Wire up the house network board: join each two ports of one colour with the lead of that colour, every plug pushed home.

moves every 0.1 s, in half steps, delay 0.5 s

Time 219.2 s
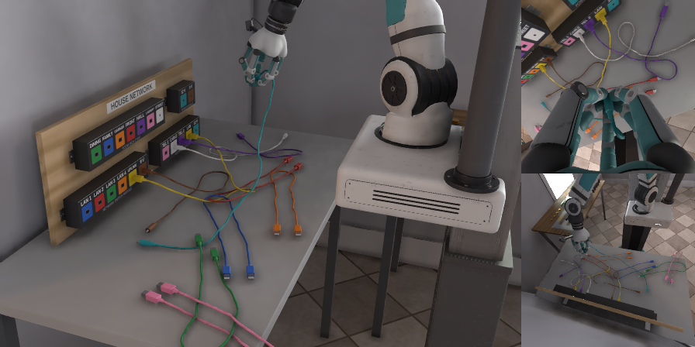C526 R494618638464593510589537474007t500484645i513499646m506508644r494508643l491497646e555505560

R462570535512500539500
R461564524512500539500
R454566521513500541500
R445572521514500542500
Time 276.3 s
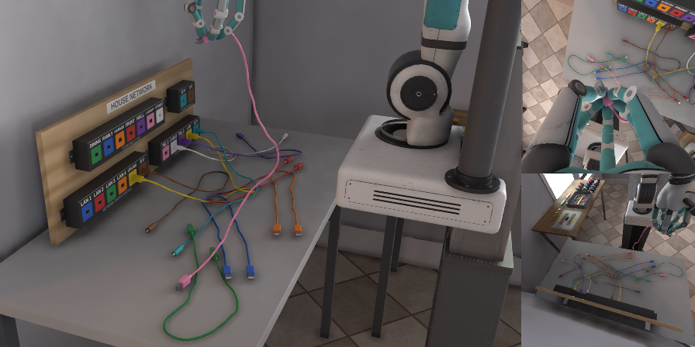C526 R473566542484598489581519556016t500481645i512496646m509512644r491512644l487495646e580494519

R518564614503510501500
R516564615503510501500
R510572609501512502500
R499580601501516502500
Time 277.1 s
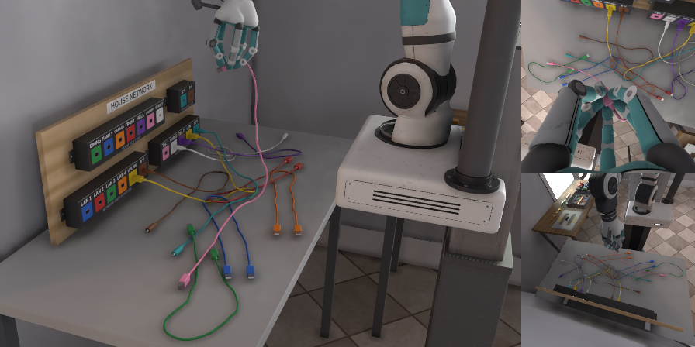C526 R480594591483598491588519543016t500481645i512496646m509512644r491512644l487495646e561496533

R457608554499532514500
R456610549500534516500
R457612538500540521500
R459610525502544524500
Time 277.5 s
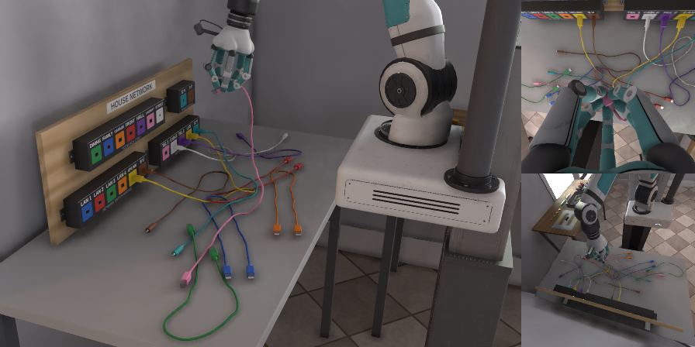C526 R474615608477597493593524527016t500481645i512496646m509512644r491512644l487495646e548503549

R469586515503536521500
R479558507504524516500
R481540504505520513500
R482536501504518511500
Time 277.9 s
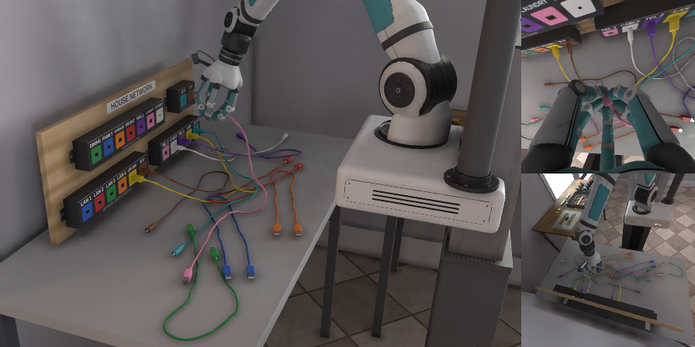C526 R464639619465594498594535502016t500481645i512496646m509512644r491512644l487495646e537513563

R482538501501518511500
R481538504501518511500
R471538509503516510500
R458534514504512507500
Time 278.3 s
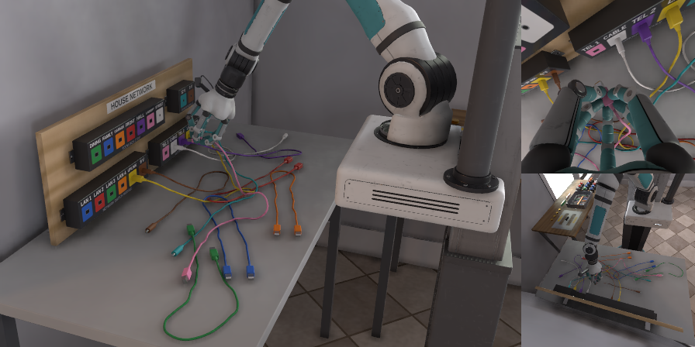C526 R457654622454588509587547484016t500481645i512496646m509512644r491512644l487495646e531521568

R459524513
R471510509501502502500
R485500506
hold
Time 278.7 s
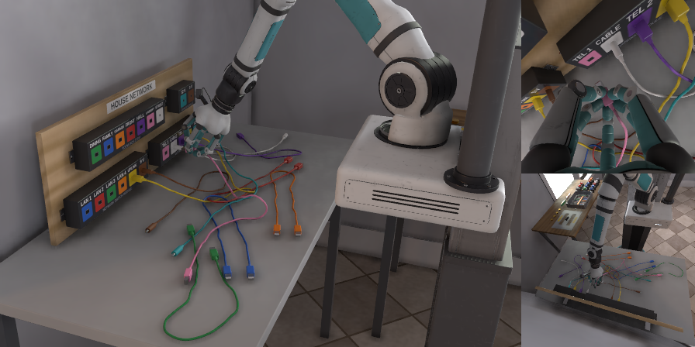C526 R452663623449585517580553473016t500481645i512496646m509512644r491512644l487495646e526527570

hold
hold
hold
hold
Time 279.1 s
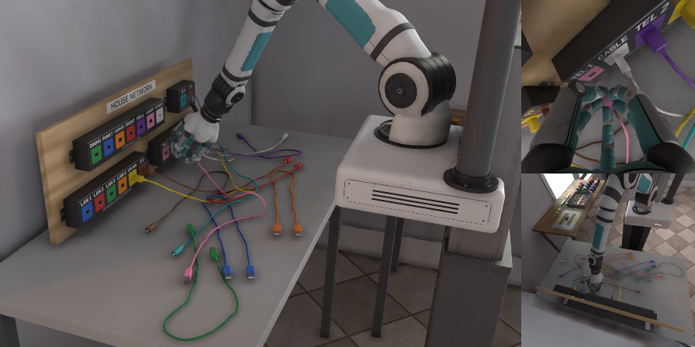C526 R445666626449584519579555472016t500481645i512496646m509512644r491512644l487495646e522532572

hold
R503498496
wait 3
R493498499
R485498502
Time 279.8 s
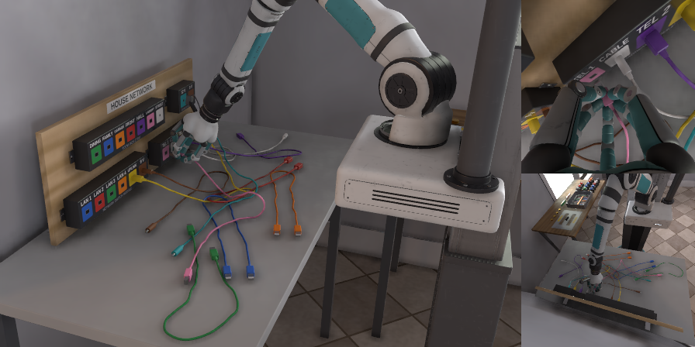C526 R445666625448584519579555472016t500481645i512496646m509512644r491512644l487495646e522532572

R486498503
R492500502499500498500
R494498501
R494498501
R494498501
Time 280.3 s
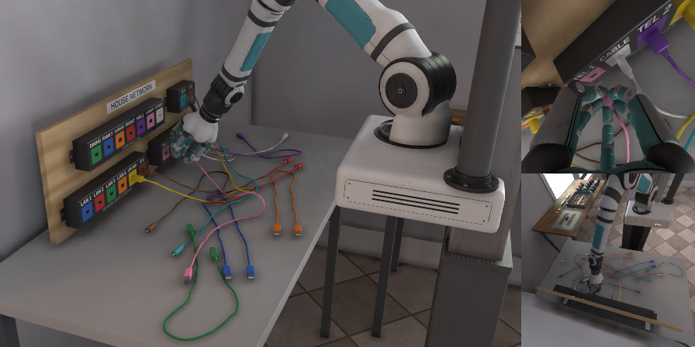C526 R444666625448584519579555472016t500481645i512496646m509512644r491512644l487495646e521532571

R491496500499500498500
R489498501497500495500
R489496501497500495500
R489498501500500496500
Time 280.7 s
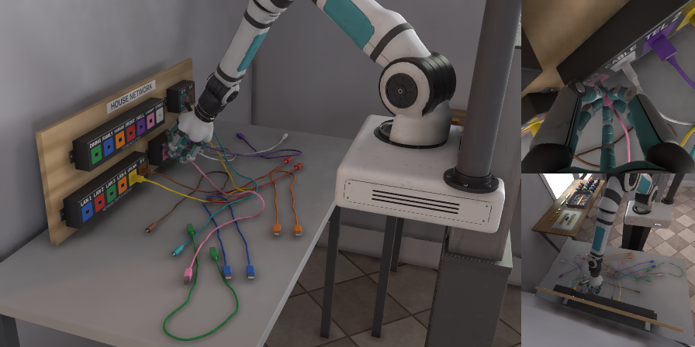C526 R442666626449584519579554472016t500481645i512496646m509512644r491512644l487495646e520533572

R492498502500500496500
hold
hold
hold
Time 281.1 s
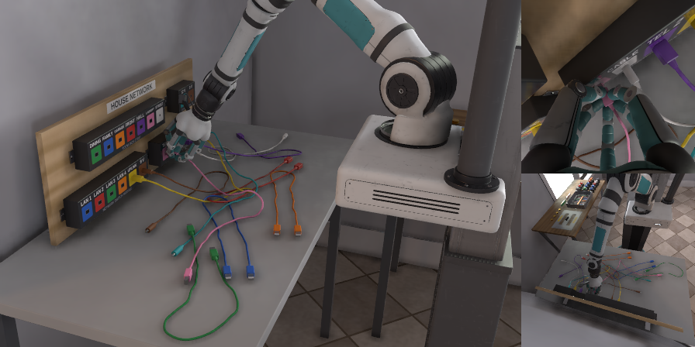C526 R440666627451586518580552471016t500481645i512496646m509512644r491512644l487496646e519534571

R497498499t500526482i464512466m479471470r520473473l536512466
R502498499498498501500t500515491i479506483m488483486r512484487l521507483
R503498496500498504500t500501499i501500497m500500499r500501500l499500497
R503498496503500510500t500496502i509497500m505506502r496507503l491497500
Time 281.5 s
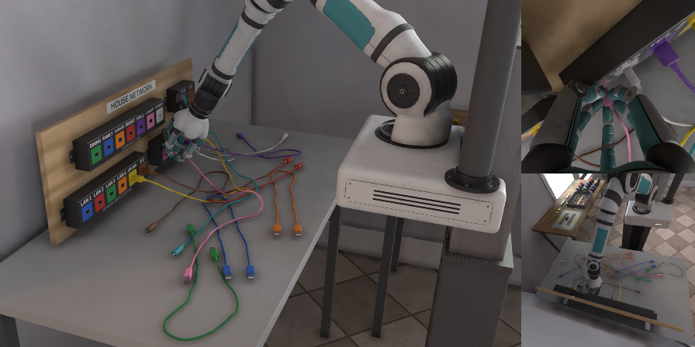C526 R440666627453587518581550470016t500481645i512496646m509512644r491512644l487496646e519534571

R504500495504500511500t500495502i510497501m505507502r496507503l490497501
R505500497504500511500t500495502i510496502m505507502r496507503l490497502
R506502499504500511500t500496501i504498501m503504501r498503501l496499501
R506500499504500511500t500498501m500501500r499500500
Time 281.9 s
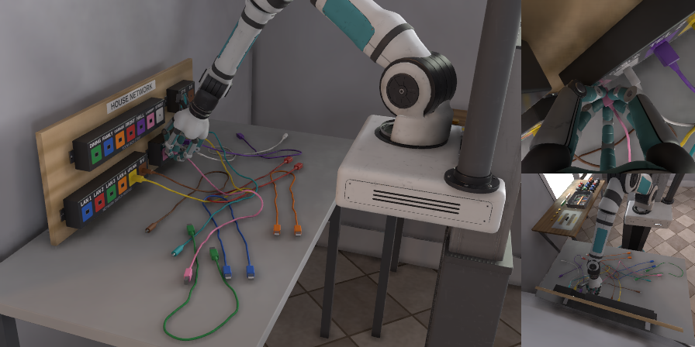C526 R440666627452586517581551470017t500481645i513496646m509512645r491512644l487495646e519534571

R506500499506498515500t500501500i499500500m499499500l502500500
R507502496507498521500r500499500
R508502498508500523500l501500500
R508502498509500525500
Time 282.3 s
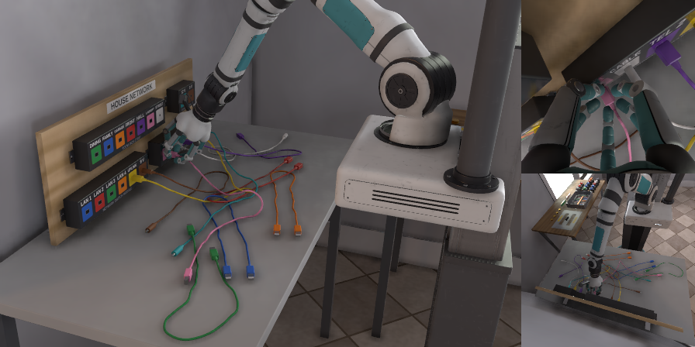C526 R440666626446582520577558472031t500477647i523493647m514519647r486519647l477493647e520534572

R508504498513500532500
R510506497513500536500
R510504497514500538500
R510502497512500530500
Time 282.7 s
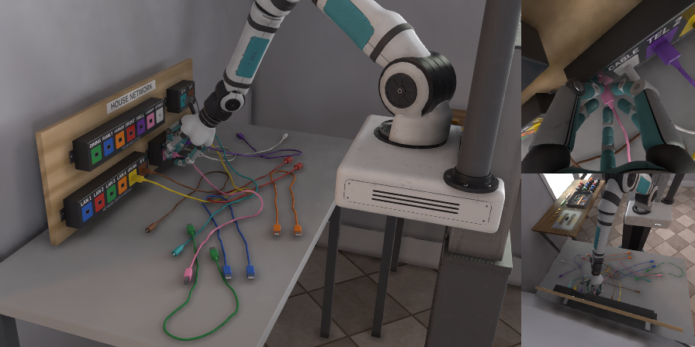C526 R441666626436573523569568475031t500477647i523492647m514519647r486519647l478493647e521535574

R505502497506500515500
hold
hold
hold
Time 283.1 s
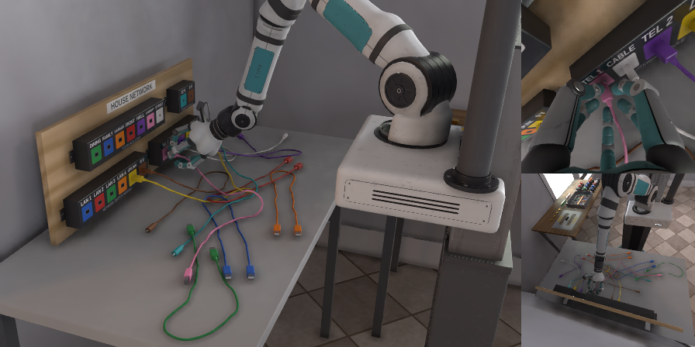C526 R442667626420554528550584482031t500477647i522493647m514519647r486519647l478493647e521541579

R503498498t500504500i497501500m498497500r503497500l503501500
R504496500t500506500i495502500m497496500r504496500l505502500
R504496500m497496500r504495500
Rt500506500i495502500m497495500r504495500l505502500
